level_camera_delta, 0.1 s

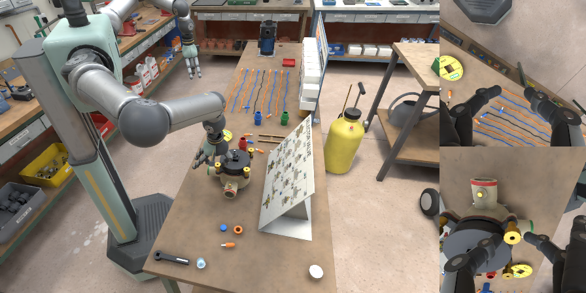R -43 697 704, -1 98 18, -100 -2 8, 31, tips 0 -25 145, 23 89 140, 0 24 146, -23 86 141. L -180 571 1302, 0 100 1, -28 -1 96, 32, tips 0 26 145, 23 -103 129, 0 -24 147, -23 -100 131. Base. Camera 857, -3 65 76, 100 5 0

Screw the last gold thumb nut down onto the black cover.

R500500499497491499503t500499500i500507495m500501500r500513492 L500500500500500500501t500500500i500500500m500500500r500497497 B500500500
